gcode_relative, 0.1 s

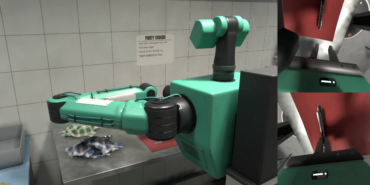R 378 -29 44, -1 -1 -100, 100 -9 -1, 7. L 366 122 77, 1 0 -100, -100 9 -1, 34. Base. Camera -508 642 567, 85 -46 -27, -48 -87 -3

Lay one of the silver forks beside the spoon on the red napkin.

T1 G91 G1 X0.0 Y0.4 Z-2.8 A0.0 B0.0 C0.0 S4.1
